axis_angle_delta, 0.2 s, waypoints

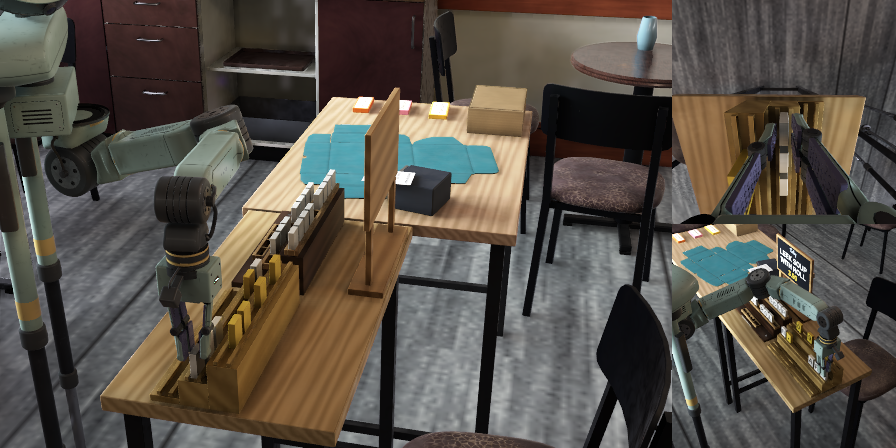R 427 -558 102, 0 0 -100, -91 40 0, 19. Base. Camera 438 -1716 852, 16 89 -43, 98 -18 0

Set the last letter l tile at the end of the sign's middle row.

position: 0.0 0.0 -0.8
base: 0.0 0.0 0.0
